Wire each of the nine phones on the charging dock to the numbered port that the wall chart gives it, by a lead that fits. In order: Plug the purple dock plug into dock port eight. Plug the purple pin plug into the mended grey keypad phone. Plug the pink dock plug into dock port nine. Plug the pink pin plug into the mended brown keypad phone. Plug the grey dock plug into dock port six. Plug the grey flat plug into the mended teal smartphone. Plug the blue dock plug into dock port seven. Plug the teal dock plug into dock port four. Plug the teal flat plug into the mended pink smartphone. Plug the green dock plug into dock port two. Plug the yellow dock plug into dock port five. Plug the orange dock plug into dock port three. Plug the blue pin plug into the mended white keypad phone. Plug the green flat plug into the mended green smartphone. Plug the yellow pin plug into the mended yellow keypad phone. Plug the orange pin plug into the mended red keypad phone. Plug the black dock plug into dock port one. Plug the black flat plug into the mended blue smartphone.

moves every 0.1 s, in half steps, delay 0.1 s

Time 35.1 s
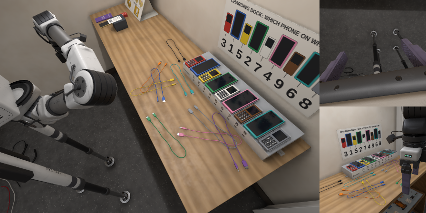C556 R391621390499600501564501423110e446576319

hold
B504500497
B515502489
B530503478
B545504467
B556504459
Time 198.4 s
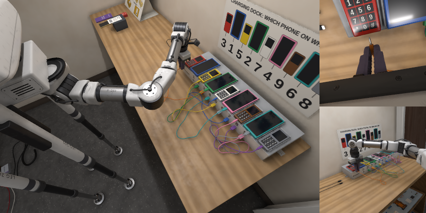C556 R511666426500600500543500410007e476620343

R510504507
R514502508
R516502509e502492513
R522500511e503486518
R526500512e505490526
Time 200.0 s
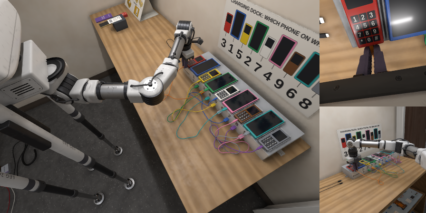C556 R515666428500600499543499410009e476618348

hold
R496490501500500500508
R488470499
R472460509500508500500
R452474528500522500500
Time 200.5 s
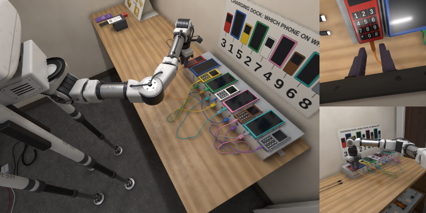C556 R514662428501600499543499410027e476617347

R436496548499544502500e502502523
R430512555499568502500e502508530
R439518559500582500500e501510538
R462522566502588501500e500516550
R494524571502588501500e499510562
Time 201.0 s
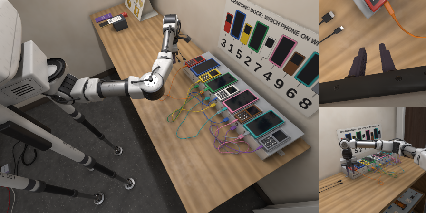C556 R499663440500600499493499400027e477618353

R528524569502590501500
R553522561500590500500
R564520558500590500500
R567522557501588498500e485496581
R569526557501584498500e478492589
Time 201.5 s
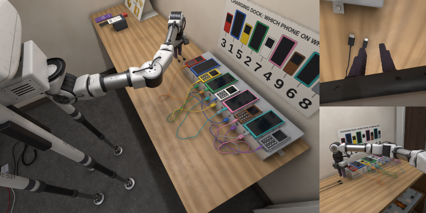C556 R509669457499600499424499435027e475620372

R561532547501568498500
R541540533501542498500
R521536514501518498500
R509520505
hold
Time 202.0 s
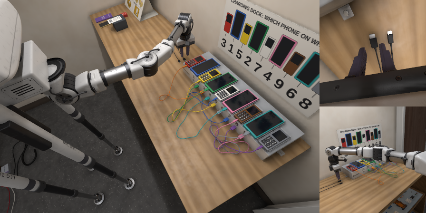C556 R519677465499600499404499471027e470621390

R500500500501500498500
hold
hold
R496512499
R490526497
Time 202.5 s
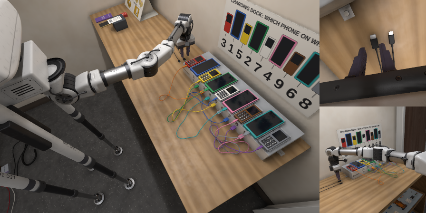C556 R519677465500600500404500471027e470621389

R492534498
R498530499
R500522500
R500512500
R500506500
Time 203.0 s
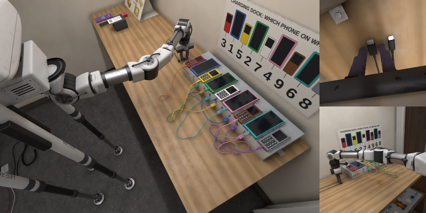C556 R518684465500600500404500471027e470625388

hold
hold
R500498500502500501473
hold
R500500500
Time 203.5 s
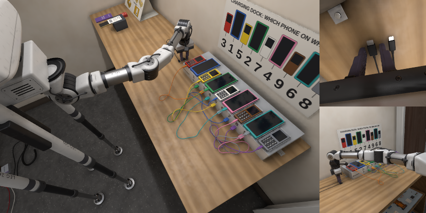C556 R518684465500600500404500471026e470625388

hold
hold
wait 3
R498472499
R495444496500498500500
R476426483500488500500e517466463
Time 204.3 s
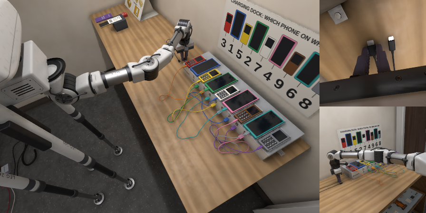C556 R518683465500600500404500471015e471625388

R452432463500476500500e524476432
R422448440499454502500e527490401
R400464423499434502500e522502388
R389472409498420501500e514506381
R395472403498416501500e506504387
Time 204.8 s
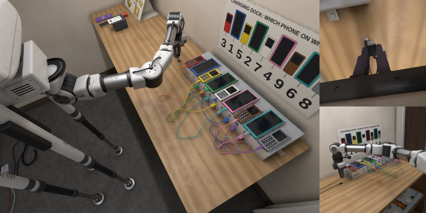C556 R503668455501600501417501444015e476620369

R428472402499422504500e500492394
R470474402499428504500e495468401
R528480404497428503500e492466414
R574486409498424501500e490476433
R603494409498420501500e488486440
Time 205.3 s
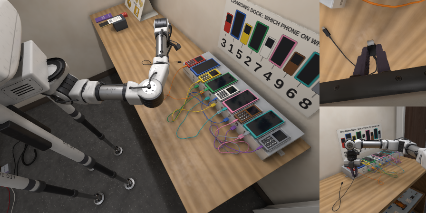C556 R491661430500600500470500404015e476617342

R610502409500418500500e489492451
R601506419500428500500
R582522434499444498500
R555552462499462498500
R531578486499476498500
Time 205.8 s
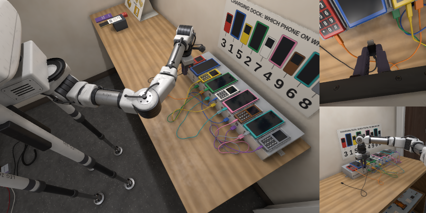C556 R515662409499600500533500405015e473616331

R515582500500488500500e499534504
R507564504
R503536503
hold
hold
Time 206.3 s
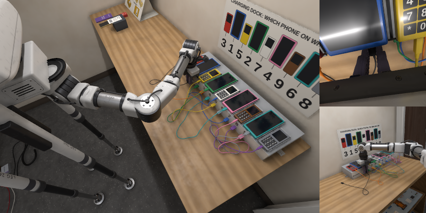C556 R520679408499600499543500410015e473623332

hold
hold
R506500502
R511500505
R514500508
R516500509501498498500
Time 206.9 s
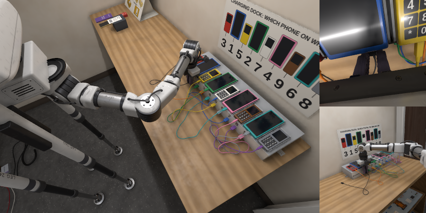C556 R521679408499600499543500410015e473623332

R519500507
R521498508501500498500
hold
hold
R504498501
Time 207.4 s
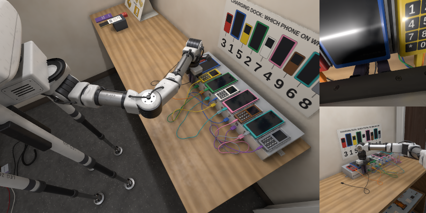C556 R524679410498600499544500410015e474623336

R498498499
hold
R498498499
hold
hold
R498498499500500500512
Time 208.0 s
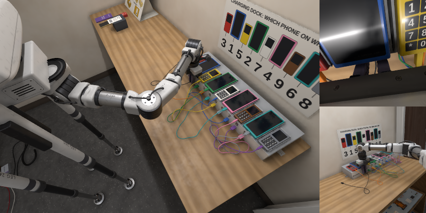C556 R524679410500600499543500410015e474623335

hold
hold
hold
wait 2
R496486499
R488460499
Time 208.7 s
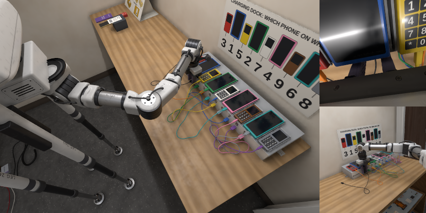C556 R523679410500600499543500410027e474623335

R473432515500498500500e502462499
R454418543500494500500
R435426573500488500496
R420452596500482500500
R413482606500478500500e512492568
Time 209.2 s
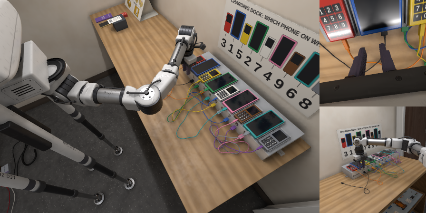C556 R515663417500600500547500412027e475616337

R412508610500478500500e510496574
R436528606502480501500
R476540603501482502500
R522540598501484502500
R555544591500484500500e491506604
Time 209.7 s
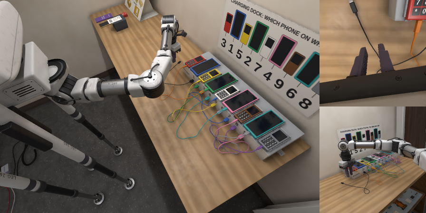C556 R498665444500600500562500422023e477616357

R561546570501488498500
R544548542501492498500
R522542519
hold
hold
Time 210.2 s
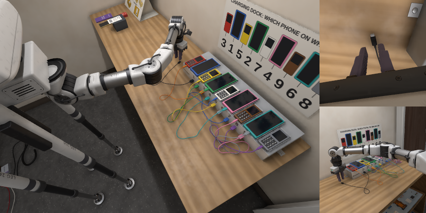C556 R508677460499600499569500428023e474620376

hold
hold
hold
R503514497
R504528495500502500500
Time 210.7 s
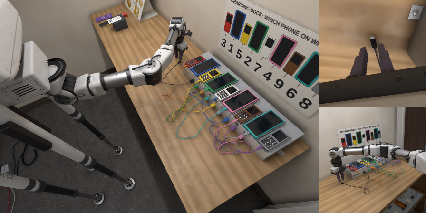C556 R509677460500600500569500428023e475620376

R503536497
R501532498
R500522500
R500512500
hold
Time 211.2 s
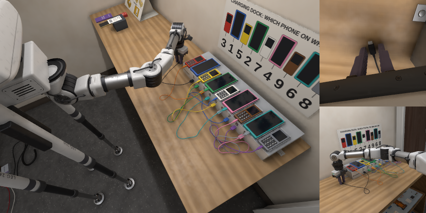C556 R509684459500600500568500427023e474624376

hold
R500500500500500500477
hold
hold
hold
hold
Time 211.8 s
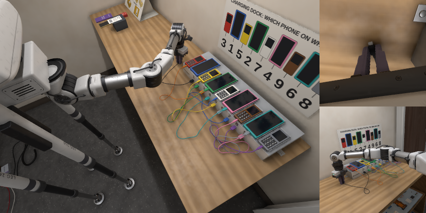C556 R509685459500600500568500427011e474624376

hold
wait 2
R500476500
R497450497e504472495
R486428485500504500500e507460475
R469426470500508500500
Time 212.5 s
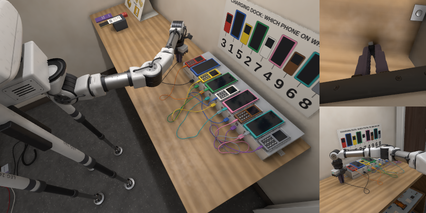C556 R509678459500600500568500427011e475620374

R447438445500512500500
R435450423499516502500
R452458407499518502500e505486397
R485462402499518502500
R522470394499518502500
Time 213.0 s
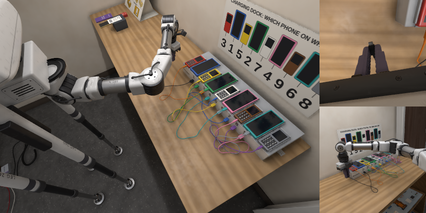C556 R497664442501600500559500419011e477615351

R547478389498520501500e489494409
R561488384498520501500e485496414
R561496391498518501500e482496420
R562512416500512500500e486502446
R561522447500506500500
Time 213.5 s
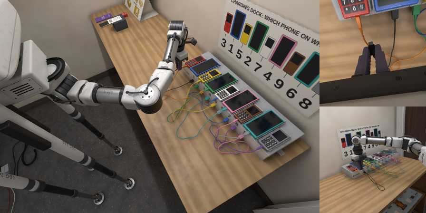C556 R508660416500600499546500411011e474615334

R554528480
R543526502498502499500
R524518509
hold
hold
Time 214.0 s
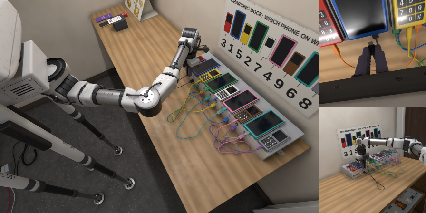C556 R520666411499600499543499410011e474617334

hold
hold
R505500504
R511500505
R516500509
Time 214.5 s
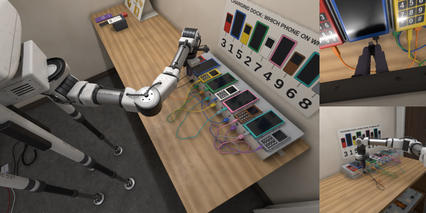C556 R520666411500600499543499410011e474617334

R516500509
R516500509
R515498506502500499500
R513498506
hold
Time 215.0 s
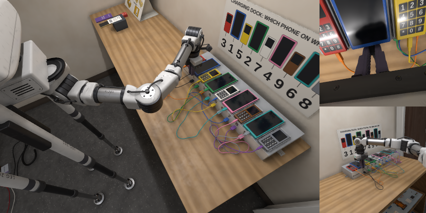C556 R523666412499600499543500410011e475617338

R502498501
R499500498501500496500
R497500497
hold
hold
